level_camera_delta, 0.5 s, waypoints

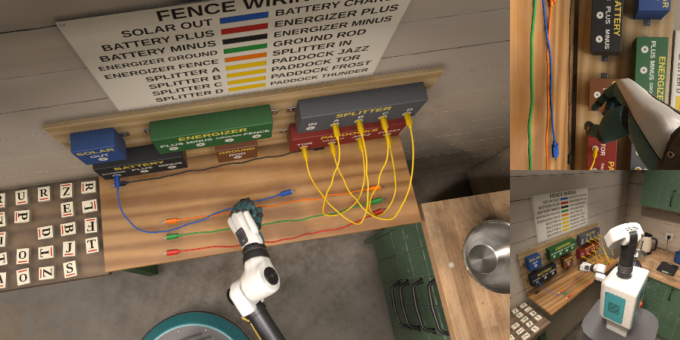R -8 1196 236, 36 57 74, -79 -24 57, 12, tips 15 28 124, 15 66 125, 7 44 75, -10 40 66, -22 39 59. Base. Camera 1293, 0 96 27, 100 0 0

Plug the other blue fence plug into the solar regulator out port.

R580548536495524475499t500500500i499500500m500500500r500500500l501500500 B500500500
